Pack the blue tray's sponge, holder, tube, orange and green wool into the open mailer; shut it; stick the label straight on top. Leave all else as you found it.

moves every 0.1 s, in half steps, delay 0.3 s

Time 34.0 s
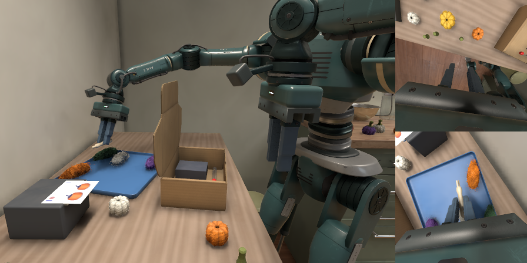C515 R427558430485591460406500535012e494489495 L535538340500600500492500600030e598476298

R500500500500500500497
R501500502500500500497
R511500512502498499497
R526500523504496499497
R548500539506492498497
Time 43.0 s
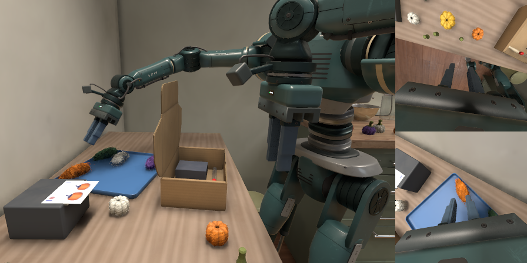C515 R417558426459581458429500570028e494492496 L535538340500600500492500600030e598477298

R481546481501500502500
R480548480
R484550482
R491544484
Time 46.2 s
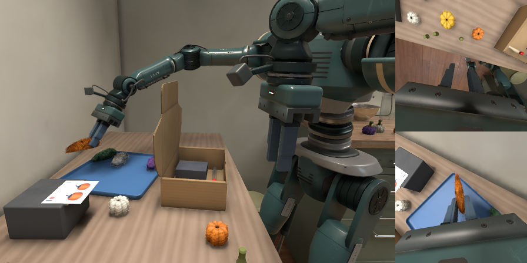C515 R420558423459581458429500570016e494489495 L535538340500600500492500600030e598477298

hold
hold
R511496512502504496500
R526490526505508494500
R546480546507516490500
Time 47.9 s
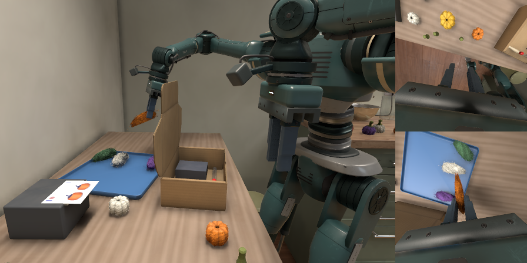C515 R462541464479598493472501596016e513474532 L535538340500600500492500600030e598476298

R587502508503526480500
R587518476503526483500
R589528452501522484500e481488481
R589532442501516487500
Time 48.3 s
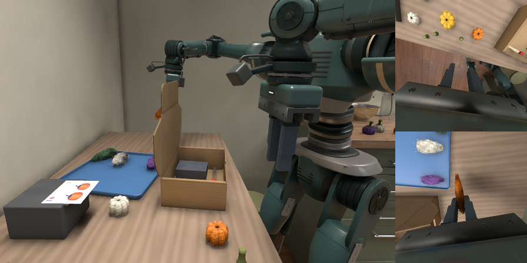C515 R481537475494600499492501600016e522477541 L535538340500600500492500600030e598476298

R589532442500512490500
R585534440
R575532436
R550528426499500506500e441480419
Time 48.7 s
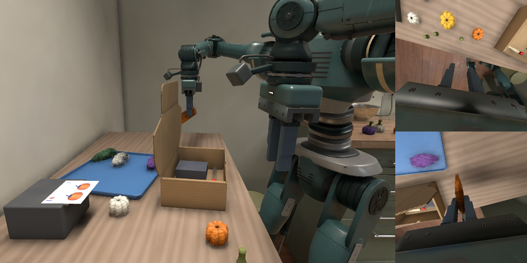C515 R500544465504600500507499600016e516475535 L535538340500600500492500600030e598476298

R520524416499500513500e437476397
R493522406501500522500
R475520397503500528500
R468518395502500530500
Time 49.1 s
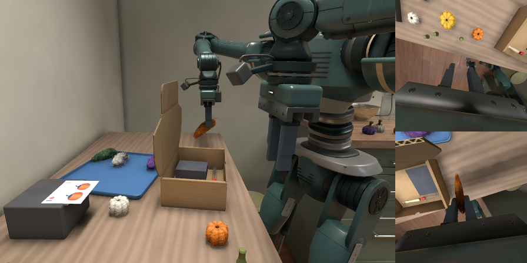C515 R514550450502600500509499600016e503471517 L535538340500600500492500600030e598476298

R466516396501500532500e479496362
R467516398501500532500
R468520405501500529500
R473534423500500524500
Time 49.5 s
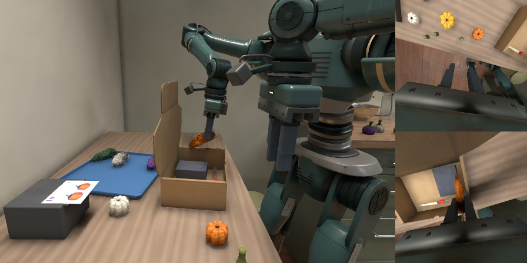C515 R509555427481598503509499600016e495470486 L535538340500600500492500600030e598476298

R481550447501498519500
R488566474
R494574492500500503500e502544472
R497566500
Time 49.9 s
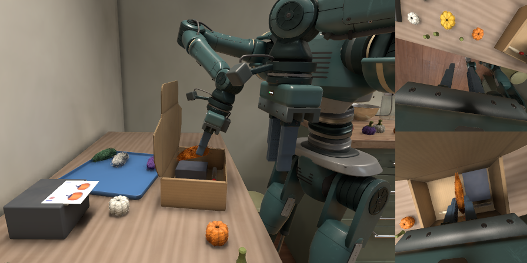C515 R503561408462593504509500600016e495475463 L535538340500600500492500600030e598476298

R498552501
R500534503
R501518502
R498510501500500500500
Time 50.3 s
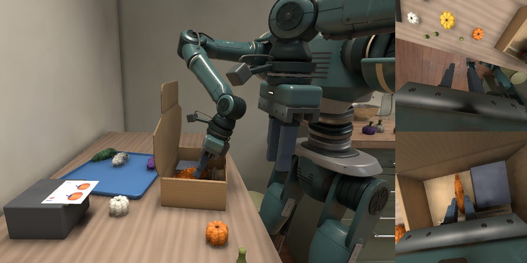C515 R502576406460592504509500600016e496485459 L535538340500600500492500600030e598477298

hold
hold
hold
R498502501500500500528
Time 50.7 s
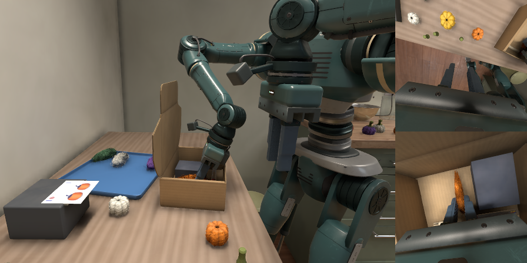C515 R502579406459591503509500600016e496486458 L535538340500600500492500600030e598477298

hold
hold
hold
hold
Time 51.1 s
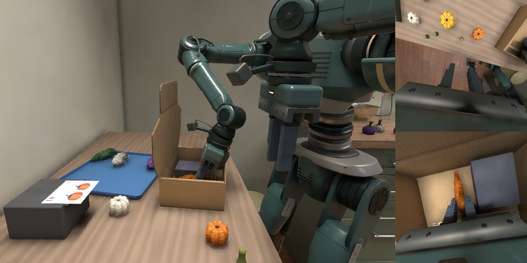C515 R502580406459591504509500600027e496487458 L535538340500600500492500600030e598477298

hold
R500490500
R500476500
R500454500
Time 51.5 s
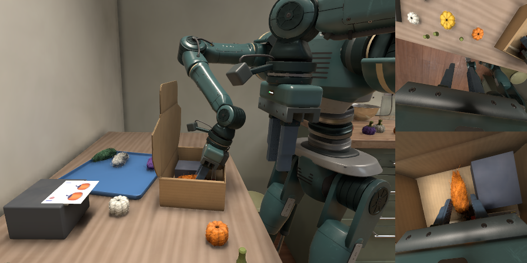C515 R502580406459591504509500600044e496486458 L535538340500600500492500600030e598477298

R500428500e499448518
R500412507500500497500e500438527
R504412522e499440543
R505422544500500493500e500444564
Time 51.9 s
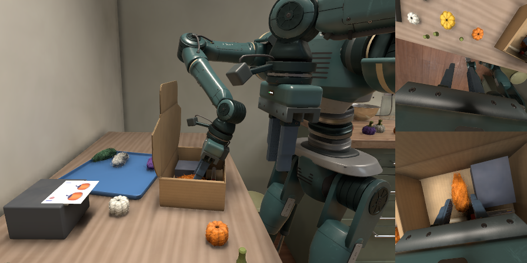C515 R502572406459591503509500600044e496479461 L535538340500600500492500600030e598476298

R507434567499496488500
R508444583501490487500
R509450587501484487500
R506452590501480484500
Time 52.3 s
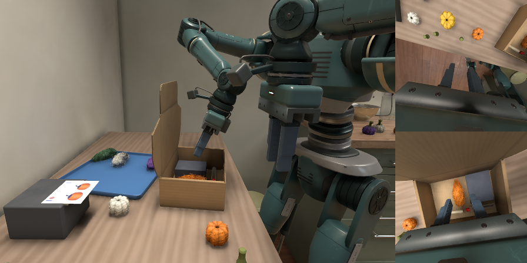C515 R503554413463593503508500600044e495467475 L535538340500600500492500600030e598477298

R500456592501478482500
R491468593503476480500e547504636
R477482594505476479500e553518624
R467490594506476478500e556532610
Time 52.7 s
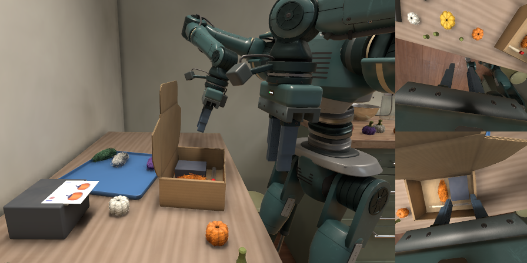C515 R505542433473596499495500600044e501463505 L535538340500600500492500600030e598477298

R459496597506476478500e556538590
R454498593507476480500
R452500587507476482500
R443504571505476486500
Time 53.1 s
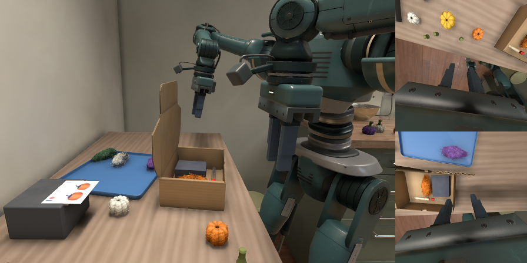C515 R499538454489599498476500597044e513469530 L535538340500600500492500600030e598476298

R430512546502476493500
R416520517498476501500
R405528495496474508500
R397530484492474513500e465494461
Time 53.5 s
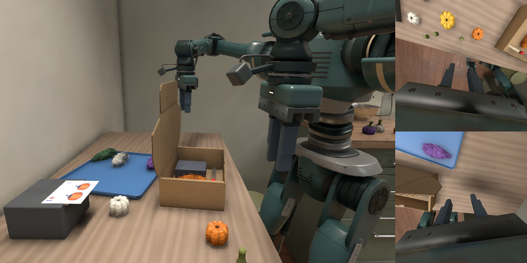C515 R487538471502600500459501591044e518475537 L535538340500600500492500600030e598476298

R395530478491474514500
R395530478489474513500
R396530477489474513500
R396530477491476514500
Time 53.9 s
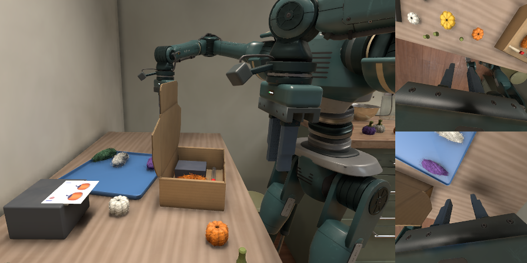C515 R466544470497600495442502582044e511474530 L535538340500600500492500600030e598476298

R395530475491476514500
R398530475491476514500
R405528478491476511500
R421522480493480510500
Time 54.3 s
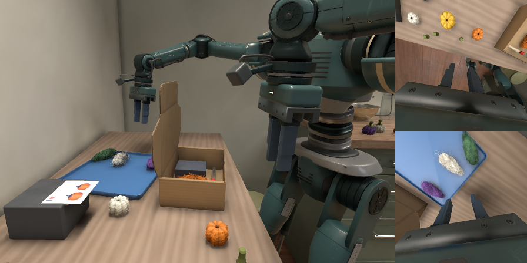C515 R443551465491599487428502569044e502479518 L535538340500600500492500600030e598476298

R445516483494486509500
R469508488496492505500
R486504495
hold
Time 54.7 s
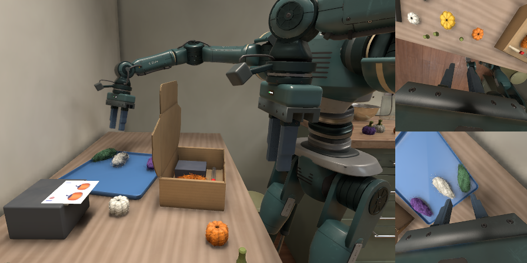C515 R425556461486597479418501557044e497487506 L535538340500600500492500600030e598476298

hold
hold
R496512495501500502506
R492528493501502502500
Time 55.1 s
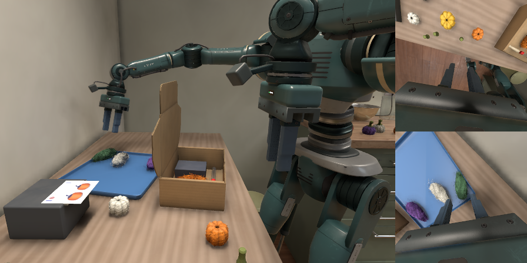C515 R422557460486596477416501555044e496488504 L535538340500600500492500600030e598476298

R487550489500504500500
R485562486
R489562485
R495554489
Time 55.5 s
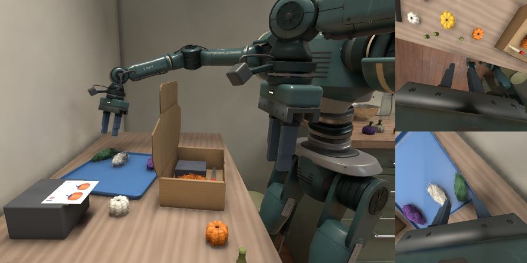C515 R420563459485596478417500556050e495491500 L535538340500600500492500600030e598476298

R503536490
R509518491
R511512495
R509516496
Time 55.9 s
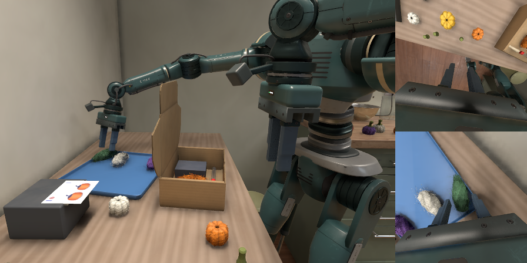C515 R419575456485596477417500556050e494499493 L535538340500600500492500600030e598476298

R505516496
R502514499
hold
hold
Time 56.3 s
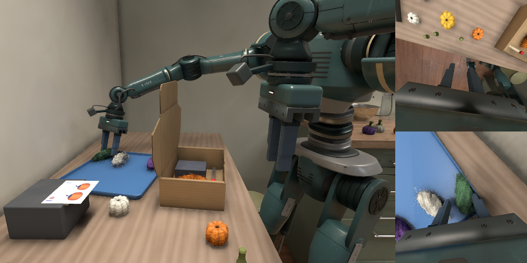C515 R421578455485596478418500557050e495500494 L535538340500600500492500600030e598476298

hold
hold
R500500500500502500464
hold
hold
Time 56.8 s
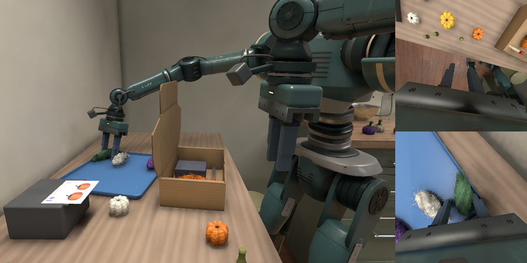C515 R421579455485596477417500557050e495501494 L535538340500600500492500600030e598476298

hold
hold
hold
hold
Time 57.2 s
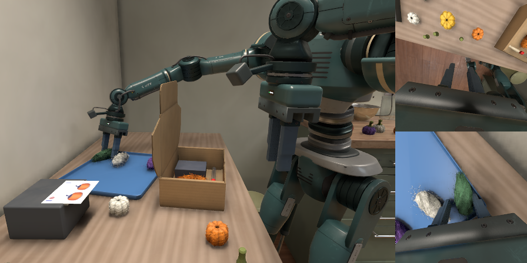C515 R421579455485596478418500557045e495500494 L535538340500600500492500600030e598476298

hold
R500498500
R500484500e498482504
R500464500
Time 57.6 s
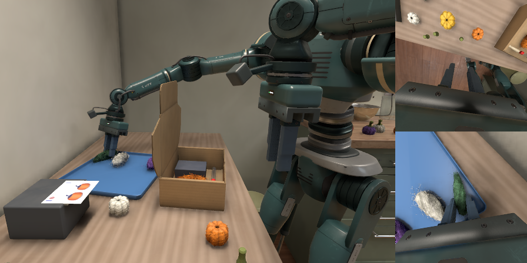C515 R421579455485596478418500557016e495500494 L535538340500600500492500600030e598476298

R505434506
R508412514
R509420516
R508442511
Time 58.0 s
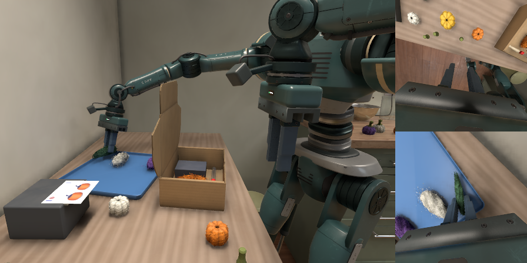C515 R421571455484596478418500557016e494494498 L535538340500600500492500600030e598477298

R504472505
R501492502
hold
hold
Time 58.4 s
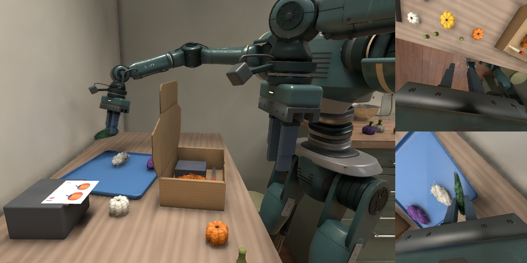C515 R423557458484596478418500557016e496486504 L535538340500600500492500600030e598477298

R515500504500504500500
R533500508500510497500
R557498518502520496500
R578496522502528496500
R592494527502532496500
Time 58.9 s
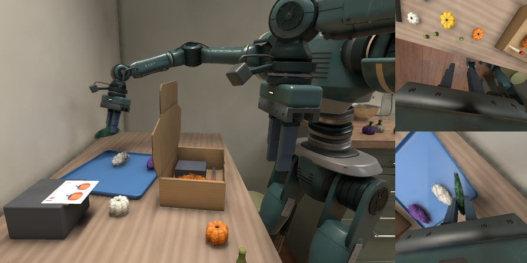C515 R425557459484596478419500559016e497485508 L535538340500600500492500600030e598477298

R600494529504534495500
R603496529505536494500
R603496529504536492500
R603496529504536492500
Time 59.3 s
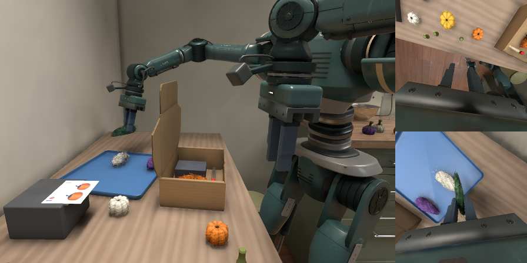C515 R443556464483597484434501575016e506479523 L535538340500600500492500600030e598477298

R600496529504536492500
R602496527502536493500
R602496527502536493500e551530550
R597494521504534492500e544528540
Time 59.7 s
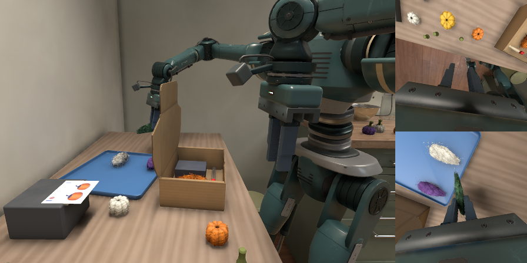C515 R466555470484598492457500590016e516480536 L535538340500600500492500600030e598477298

R592496507503534490500e528510522
R580494477501536492500
R568492448501534494500
R560492426501528494500
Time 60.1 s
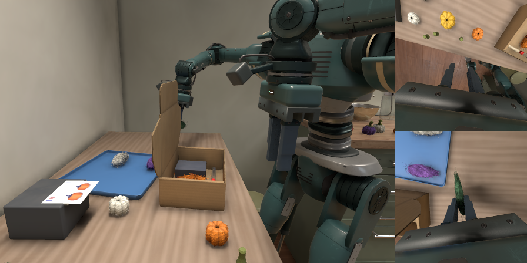C515 R487554476487599497482500598016e525484544 L535538340500600500492500600030e598476298

R554492414500520493500e424472422
R553492410500512493500e424470412
R550490409500506493500e431476402
R542494408e438482394
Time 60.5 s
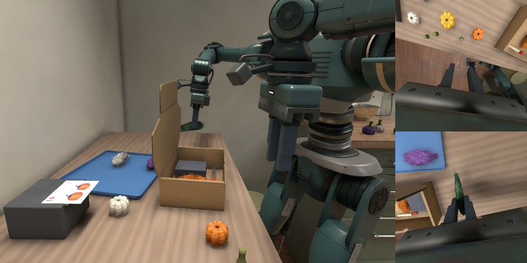C515 R502553463491600501505500600016e513480533 L535538340500600500492500600030e598476298

R528498406e447486393
R507504404499500506500
R488510402501500512500
R474512400501500514500
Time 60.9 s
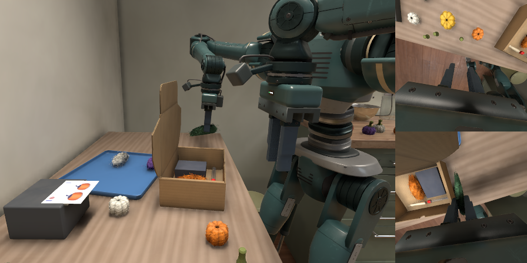C515 R512551443494600501509499600016e499475510 L535538340500600500492500600030e598476298

R468514402499500516500
R464514403500498517500e495504398
R464514403500498517500e503502396
R466518406500500517500
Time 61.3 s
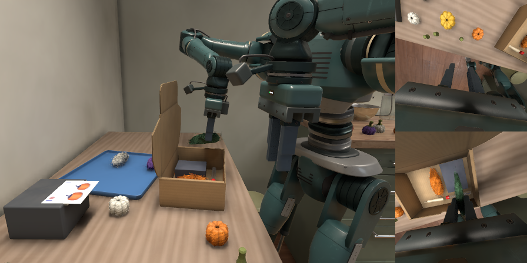C515 R509553421486599502510499600016e493476485 L535538340500600500492500600030e598477298

R469524416499500516500
R475538439499500513500
R482554461500500507500
R490568483501498504500
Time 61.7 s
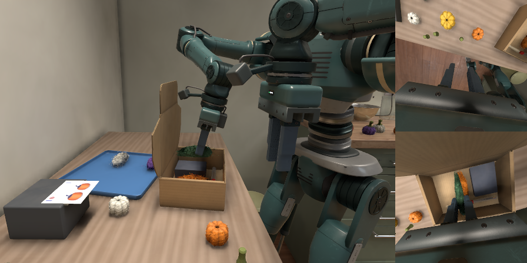C515 R503557400474597503510500600016e495479463 L535538340500600500492500600030e598476298

R496572495
R498564501
R500550503
R501530502
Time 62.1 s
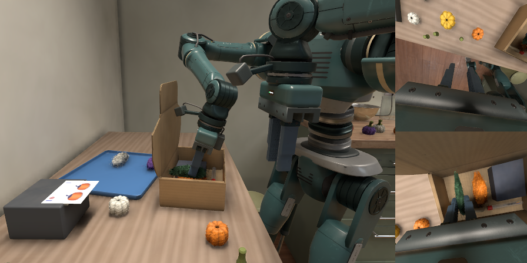C515 R500570392470595504509499600016e497488455 L535538340500600500492500600030e598476298

R500516503
hold
R498504501
hold
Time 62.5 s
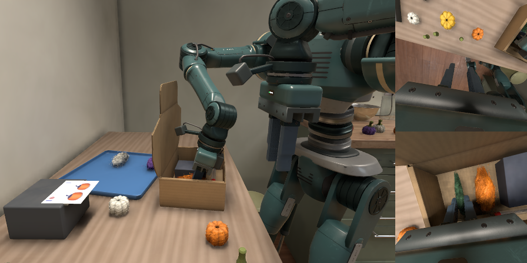C515 R500579392469595503509500600016e497493454 L535538340500600500492500600030e598476298

hold
R498504501500500500529
hold
hold
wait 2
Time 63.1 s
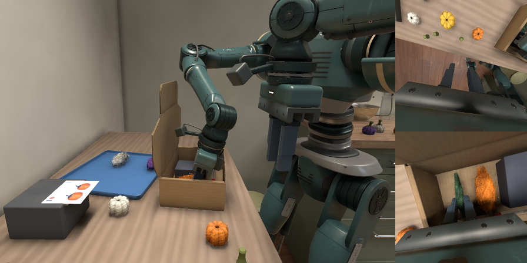C515 R500580392469595503509500600023e497493454 L535538340500600500492500600030e598476298

hold
R500490500 L500492500
R500476500 L500476500
R500452500e496464505 L500452500
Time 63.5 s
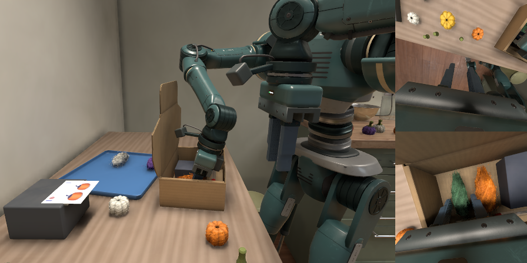C515 R500580392469595503509500600045e497493454 L535538340500600500492500600030e598476298

R500426500 L500428500
R502412499500494500500 L501426502
R503416500500484497500 L500446500
R506426501500468497500 L500468500
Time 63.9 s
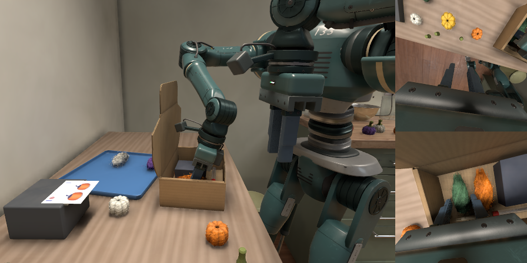C515 R499572392469595503509500600045e496486456 L535530340500600500492500600030e599473299

R508440501502452496500 L500486500
R511450505501442494500
R511454505501440494500
R512454503502438496500
